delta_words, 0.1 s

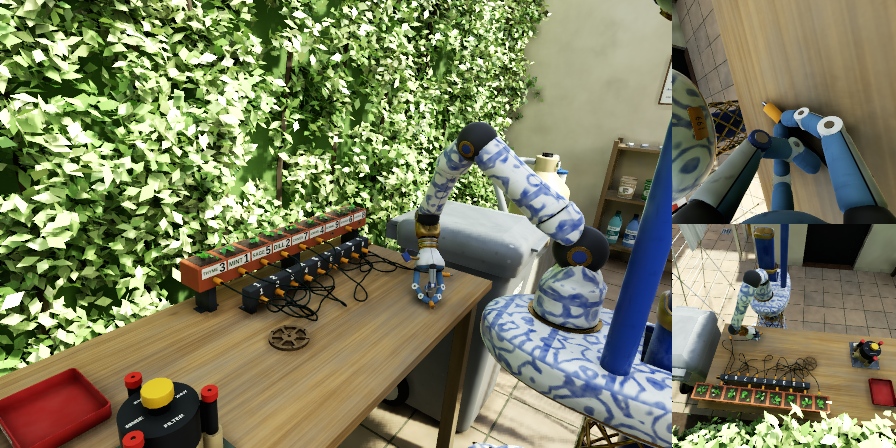R 299 586 1079, 2 82 -57, -1 57 82, 14, tips 0 29 102, 9 0 143, -8 0 144. Base. Camera 602, 1 32 95, 100 -4 0

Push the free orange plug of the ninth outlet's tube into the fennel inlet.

R right 0 close 1t500500500i484499491m516498492 B500500500
